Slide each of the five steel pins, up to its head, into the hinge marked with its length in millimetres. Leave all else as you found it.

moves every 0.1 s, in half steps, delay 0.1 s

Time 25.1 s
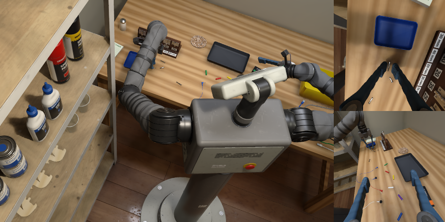C558 R645829517428555542551502586124e741782423 L524866539497600501528500596015e499823463

L478516505
L481516504
L487514505
L492514503
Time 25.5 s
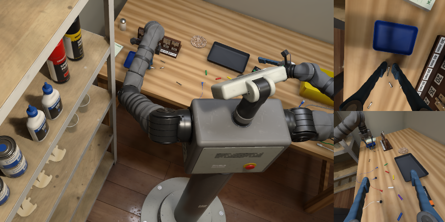C558 R645829517428555542551502586124e741782423 L520868540497600501528500596015e499823462

L497512501
L498512499
L498516499
L498516499500500500493
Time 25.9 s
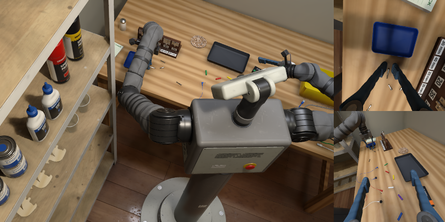C558 R645829517428555542551502586124e741782423 L519869541497600501528500596015e499823462

hold
hold
hold
hold
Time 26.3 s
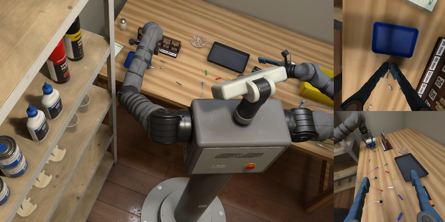C558 R645829517428555542551502586124e741782423 L519869541498600501529500596006e499823462

hold
L500506500
L500500500
L500494500
L500486500
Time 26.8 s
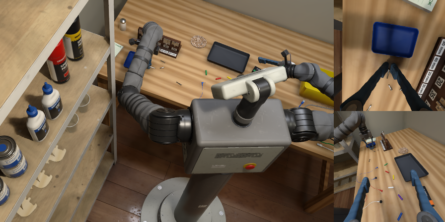C558 R645829517428555542551502586124e741782423 L519869541497600501528500596006e499823462

L500480500
L500478500e502496505
L500484500
hold
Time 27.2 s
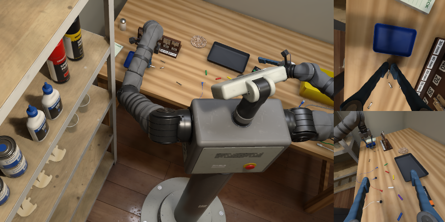C558 R645829517428555542551502586124e741782423 L519867541497600501528500596006e498823462

hold
hold
hold
L501492503509508500500
L506484507522520501500
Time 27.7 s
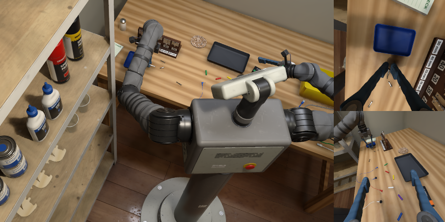C558 R645829517428555542551502586124e741782423 L519866541497600501528500596006e499823463

L514476513540536504500
L524470520554548507500
L532466525565556511500
L537466530571558518500
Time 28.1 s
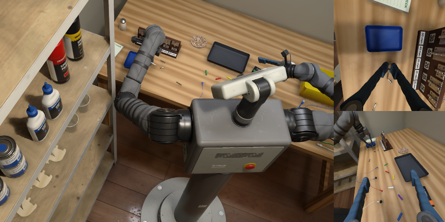C558 R645829517428555542551502586124e741782423 L522862543497597524547480586006e496827456

L542468534573558524500
L545468536574556531500
L545470536574552535500
L545472536572548539500
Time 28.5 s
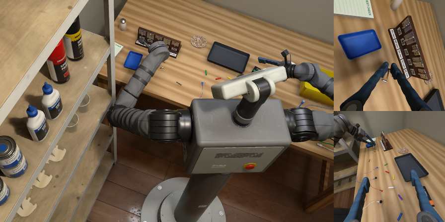C558 R645829517428555542551502586124e741782423 L528857549498579561575460553006e489833444

L545474536571542542500
L545474536570536544500
L542476534569530546500
L540480533567526545500
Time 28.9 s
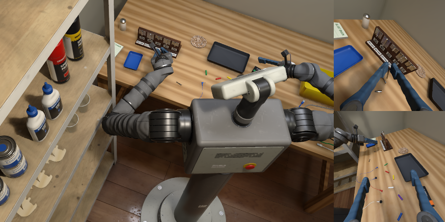C558 R645829517428555542551502586124e741782423 L535852555500549587593467519006e484835435

L535482535563520546500
L531486534559516544500
L524490530549512537500
L516496527537508530500
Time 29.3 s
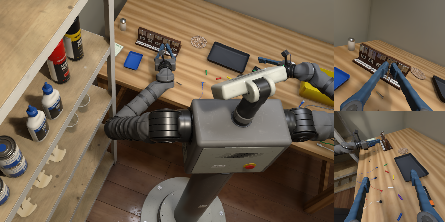C558 R645829517428555542551502586124e741782423 L541849561502516599599489500006e487839431

L510498526524504520500e531516503
L505498528
L503498528
L499498526
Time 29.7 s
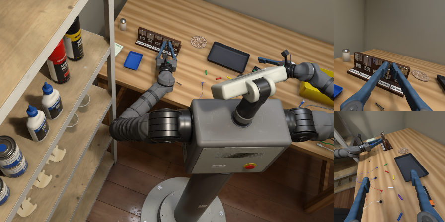C558 R645829517428555542551502586124e741782423 L543848565503503600600500497006e492841432

L500500520
L500500515
L501500513
L500500511
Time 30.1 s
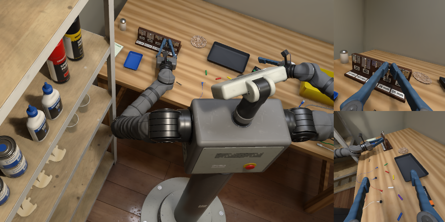C558 R645829517428555542551502586124e741782423 L543848568503503600600500497006e493841434

L500500509
L500500511
hold
hold
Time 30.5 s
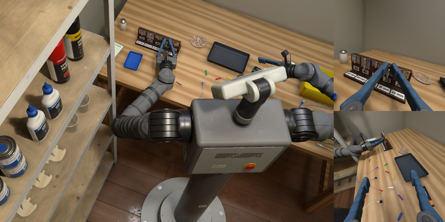C558 R645829517428555542551502586124e741782423 L543848569503503600600500497007e494841435

hold
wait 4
L496500498
L497498492
L496490485
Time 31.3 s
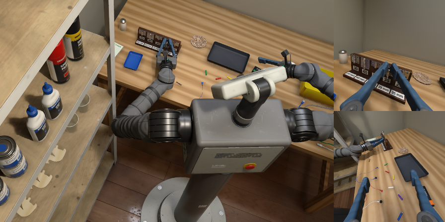C558 R645829517428555542551502586124e741782423 L543848569503503600600500497007e494841435

L495480482
L494458489
L495442498501500498500
L498436510
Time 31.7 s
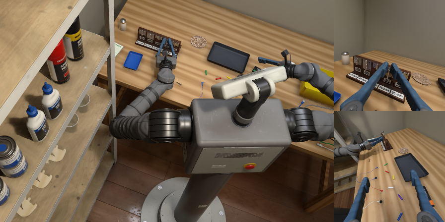C558 R645829517428555542551502586124e741782423 L542844567503503600600500497007e492841434

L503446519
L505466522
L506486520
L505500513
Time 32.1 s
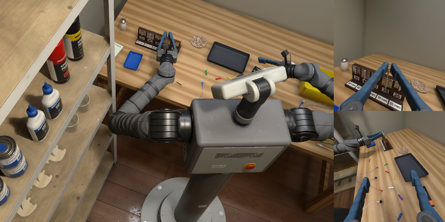C558 R645829517428555542551502586124e741782423 L542836570503502600600499497007e490838437

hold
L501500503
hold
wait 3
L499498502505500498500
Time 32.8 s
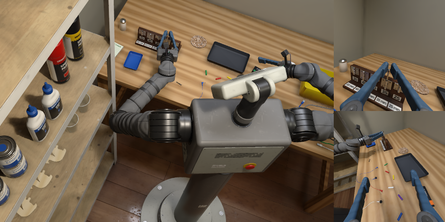C558 R645829517428555542551502586124e741782423 L543836571503502600600499497007e491838439

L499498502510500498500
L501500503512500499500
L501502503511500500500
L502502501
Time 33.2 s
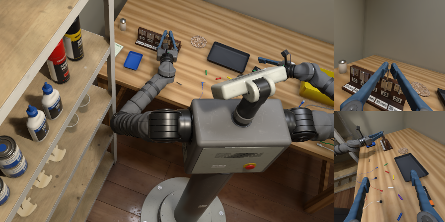C558 R645829517428555542551502586124e741782423 L543836571503498600600499497007e492839438

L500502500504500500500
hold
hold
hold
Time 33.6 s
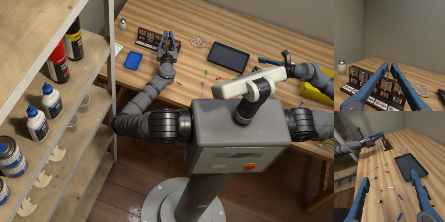C558 R645829517428555542551502586124e741782423 L543836571503495600600499497007e494840437

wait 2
L500502500
L499504502
L499506502
L499506502
L500506500
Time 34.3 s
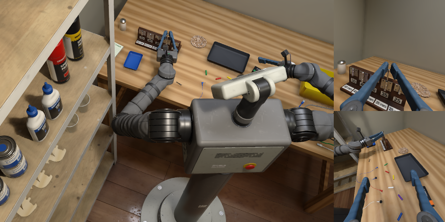C558 R645829517428555542551502586124e741782423 L543837572503495600600499497007e494840437

L500506500
L500506500
L500506500
L500506500
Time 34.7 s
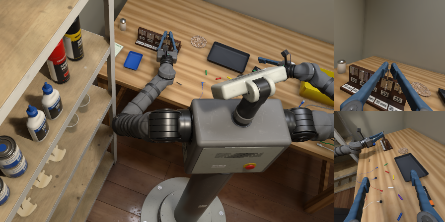C558 R645829517428555542551502586124e741782423 L543838572503495600600499497007e494840437

L501506498
L501506498
L499506497
L499504497
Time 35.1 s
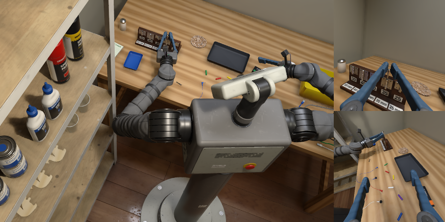C558 R645829517428555542551502586124e741782423 L543839571503495600600499497007e494841437

hold
hold
hold
hold
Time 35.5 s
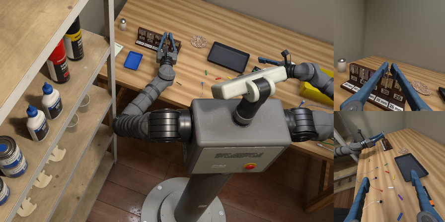C558 R645829517428555542551502586124e741782423 L543839571503495600600499497007e494841436

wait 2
L500504500
L500508500
L500514500
L502516501
L502516501
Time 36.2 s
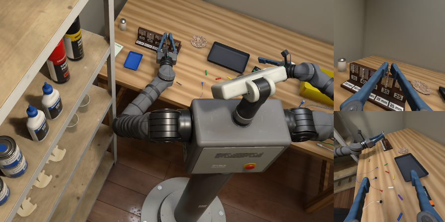C558 R645829517428555542551502586124e741782423 L542840571503495600600499497007e495841436

L500516500500500500508
L500514500
L500510500
hold
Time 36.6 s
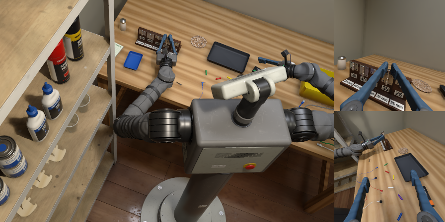C558 R645829517428555542551502586124e741782423 L543843571503495600600499497015e496842436

hold
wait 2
L500500496
L500498491
L497496481
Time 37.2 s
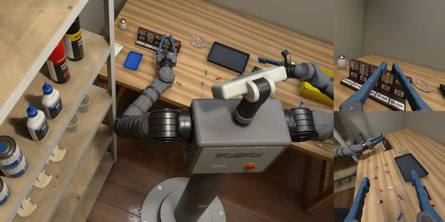C558 R645829517428555542551502586124e741782423 L543843571503495600600499497015e496842435

L499492473499500497500
L500494471495504478500
L500494471486508457500
L498496471478512436500
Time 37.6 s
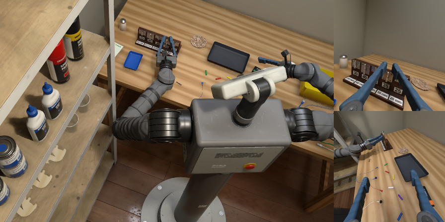C558 R645829517428555542551502586124e741782423 L543842567504496600600496496015e494842433

L499494469473512422500
L499496467468510414500
L499496467465506412500
L501498468462504413500
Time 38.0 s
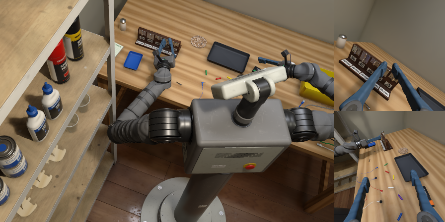C558 R645829517428555542551502586124e741782423 L542842562510507599590456494015e489842428

L500498470459500414500
L500500471457496415500
L498500475453492418500
L501502478451488419500
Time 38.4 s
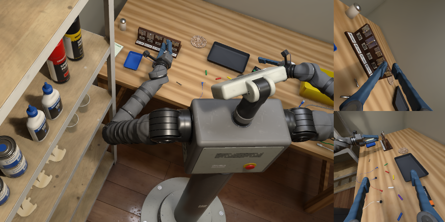C558 R645829517428555542551502586124e741782423 L542841557518522596557418508015e484840426

L502504481450484421500
L501506483447478422500
L500508485446474424500
L501510487444470425500
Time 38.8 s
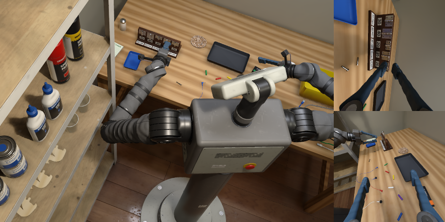C558 R645829517428555542551502586124e741782423 L542842554524538589513408536015e484839427

L500512489442466428500
L501512492441462432500
L501514494442458435500
L501516494442454439500
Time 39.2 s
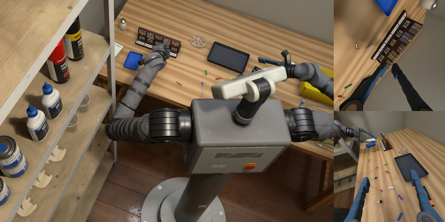C558 R645829517428555542551502586124e741782423 L541844552528555579468428561015e489840432

L500518496442450444500
L499520497440446449500
L498522499441444452500
L498522499441440456500
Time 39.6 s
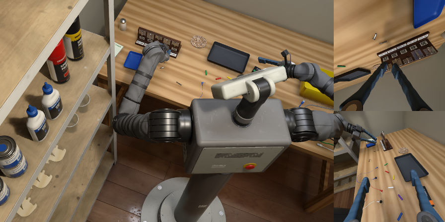C558 R645829517428555542551502586124e741782423 L541847551529569566431467565015e496840439

L498524499441436461500
L496526500443434466500
L496526500443430470500
L496528500446428474500e551478553
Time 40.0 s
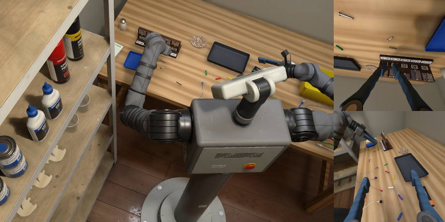C558 R645829517428555542551502586124e741782423 L541851551527582550409505541015e503837448

L496528500446426478500
L496532498446424483500
L496532498448422488500
L495532498450420493500
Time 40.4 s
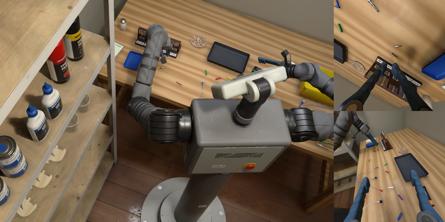C558 R645829517428555542551502586124e741782423 L540856551522592533403525496015e511834457

L495532496452420499500
L496532494453418503500
L499530493457420507500
L499526493465426511500
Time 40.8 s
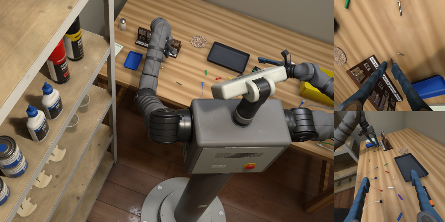C558 R645829517428555542551502586124e741782423 L539861551514598514417519447015e518828465

L498520495473436512500
L500514496482452512500
L502510496490468509500
L501504498496482505500
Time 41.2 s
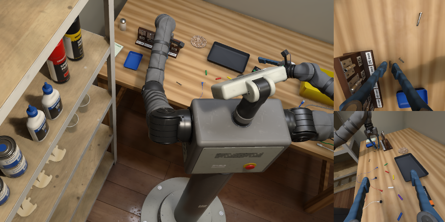C558 R645829517428555542551502586124e741782423 L539865550506600499443503418015e525823470

hold
hold
hold
hold
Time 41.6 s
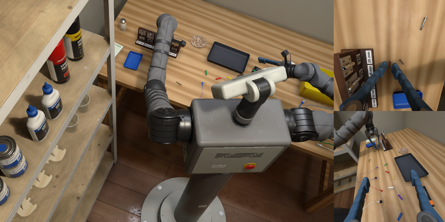C558 R645829517428555542551502586124e741782423 L539865550504600498449500414015e526822471

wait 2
L506506496
L512510492
L518514488
L519514487
L516514489
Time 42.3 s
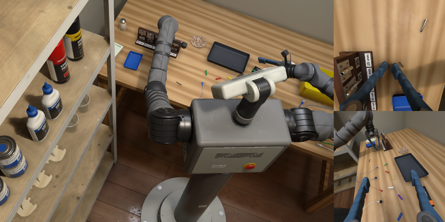C558 R645829517428555542551502586124e741782423 L541867548504600498449500414015e527823470

L512516492
L506514496
L503512499
L500512500
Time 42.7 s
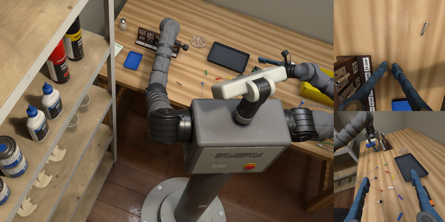C558 R645829517428555542551502586124e741782423 L543869547504600498449500414015e528825469

L500514500
L500516500500500500492
hold
L500516500498500499500
hold
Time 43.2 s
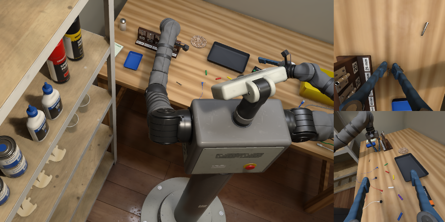C558 R645829517428555542551502586124e741782423 L543869547503600499449500414015e528825469

hold
hold
L499514497
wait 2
L499506497498500499505
L499498497
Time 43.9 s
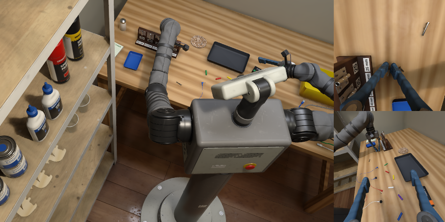C558 R645829517428555542551502586124e741782423 L543869547503600498449500414006e528825469

L499492497
L500488500
L500480500500500500497
L500478500
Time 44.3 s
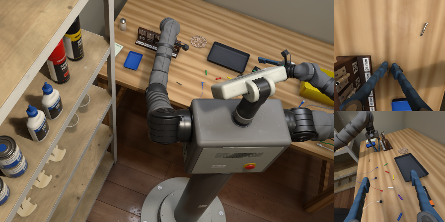C558 R645829517428555542551502586124e741782423 L543869547504600497449500414011e528825469

L500484500
hold
hold
hold
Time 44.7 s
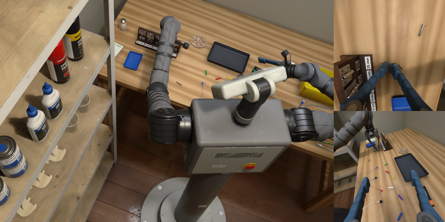C558 R645829517428555542551502586124e741782423 L543866547504600498449500414007e529824469

hold
hold
hold
L500500500500500500508
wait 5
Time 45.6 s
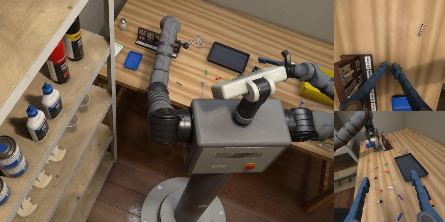C558 R645829517428555542551502586124e741782423 L543866547504600498449500414015e529824470

L500502500
L502508501
L501514503500498500500
L501520503
L499520502
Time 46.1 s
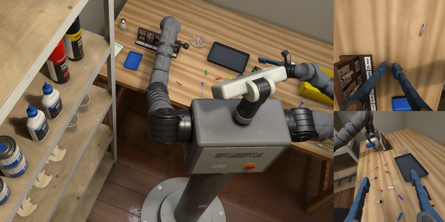C558 R645829517428555542551502586124e741782423 L543867547504600497450500414015e529824469

L500518500
L500516500
L500514500
hold
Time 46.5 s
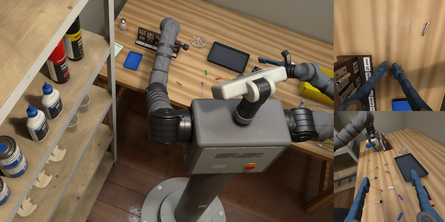C558 R645829517428555542551502586124e741782423 L543869547503600498450500413014e528825469

L500516500500500500493
hold
hold
hold
hold
